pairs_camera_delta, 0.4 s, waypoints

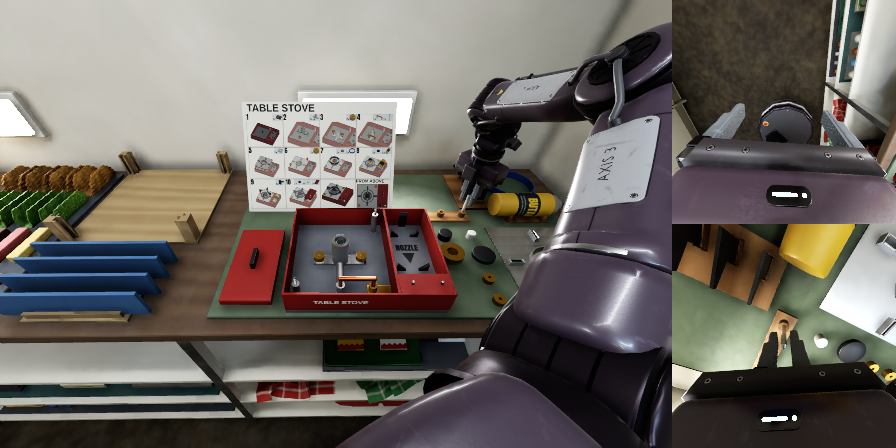R 360 -68 743, 0 73 68, 50 59 -63, 17. L -539 343 182, 0 73 68, 16 -67 72, 110. Base. Head -36 43. Camera 538, 0 -73 -68

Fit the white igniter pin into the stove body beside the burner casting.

R: rotation rx=+0.1 ry=+0.0 rz=+0.0 grip=-16 | L: rotation rx=+0.1 ry=+0.0 rz=+0.0 | base forward=+0 left=+0 turn_left=+0.0
